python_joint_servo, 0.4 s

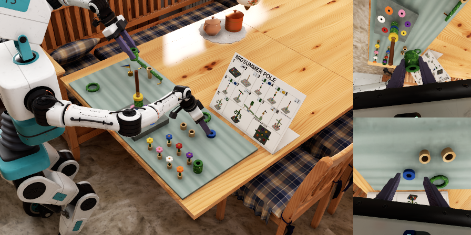R joints 89 46 -99 68 78 -58 36, 674 -377 72, 44 -6 -90, 15 99 0, 67. L joints 116 22 -89 92 101 -68 24, 511 -52 337, 36 -43 -83, 77 64 0, 35. Torso joints 278. Base. Camera -152 -1432 1351, 40 62 -68, 84 -54 0
right.servo_j([1.547, 0.807, -1.731, 1.188, 1.357, -1.009, 0.622])
right.gripper.move(0.067)
left.servo_j([2.028, 0.376, -1.548, 1.610, 1.769, -1.187, 0.425])
left.gripper.move(0.035)
torso.move(0.278)
base.move(0.000, 0.000, 0.000)

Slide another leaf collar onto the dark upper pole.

right.servo_j([1.525, 0.771, -1.715, 1.078, 1.389, -0.984, 0.544])
left.servo_j([2.079, 0.182, -1.514, 1.504, 1.797, -1.197, 0.473])
left.gripper.move(0.031)
